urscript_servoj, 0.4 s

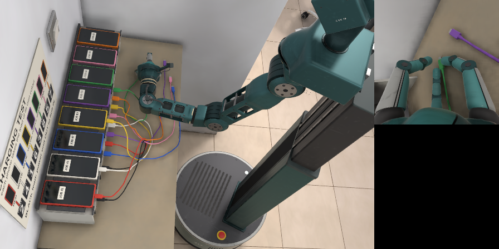R joints -12 16 71 -99 -76 -85, 562 -131 20, 37 -76 -53, -23 48 -85, 22, tips 0 -20 153, 17 10 152, -16 9 152. Torso joints 663. Base. Camera 205 733 1228, 7 -49 -87, -89 -41 17
servoj([-0.2026, 0.2815, 1.2410, -1.7251, -1.3295, -1.4824])
rq_move(217)
set_thumb([0.000, -0.020, 0.153])
set_index([0.017, 0.010, 0.152])
set_middle([-0.016, 0.009, 0.152])
set_torso([0.663])
set_base([0.000, 0.000, 0.0000])

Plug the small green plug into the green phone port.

servoj([-0.1987, 0.2883, 1.2094, -1.7208, -1.3272, -1.4626])
rq_move(215)
set_index([0.017, 0.010, 0.153])
set_middle([-0.017, 0.010, 0.153])
set_base([0.000, 0.000, 0.0001])
